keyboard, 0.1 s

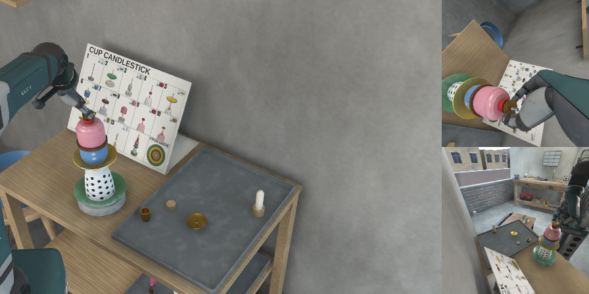R -323 802 1093, 50 86 7, -52 24 82, 15, tips 15 26 124, 15 69 125, 6 43 74. Base. Camera 1121, 2 64 77, 100 -3 0

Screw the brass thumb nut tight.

> d1 r1 k2 e9 j5 x15 index 0 1 1
